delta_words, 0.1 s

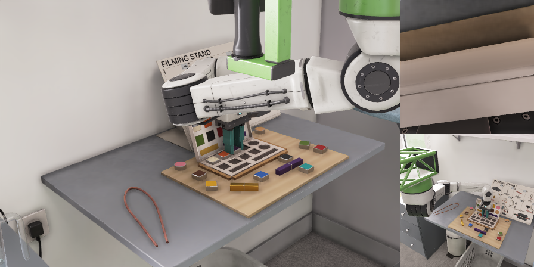R 68 574 1255, 0 100 0, 73 0 68, 28. Base. Camera 609, -2 39 92, 100 5 0

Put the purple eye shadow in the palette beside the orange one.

R down 5 close 4 B500500500
